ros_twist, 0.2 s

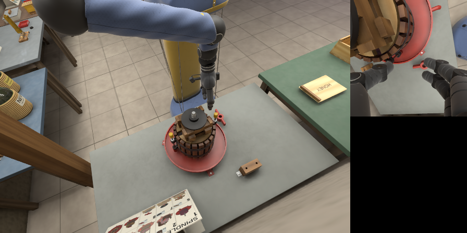R 572 -245 973, 19 -4 -98, -87 45 -19, 60, tips 0 -42 176, 15 40 178, -15 40 178. Base. Camera 993 -583 1631, -54 18 -82, 47 87 -11

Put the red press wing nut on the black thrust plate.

twist: {linear: {x: -0.023, y: 0.108, z: -0.130}, angular: {x: 0.26, y: 0.05, z: -1.24}}
gripper: {position: 0.061}
thumb: {thumb_x: 0.000, thumb_y: 0.000, thumb_z: 0.000}
index: {index_x: 0.000, index_y: 0.000, index_z: 0.000}
middle: {middle_x: 0.000, middle_y: 0.000, middle_z: 0.000}
cmd_vel: {linear: {x: 0.000, y: 0.000}, angular: {z: 0.00}}
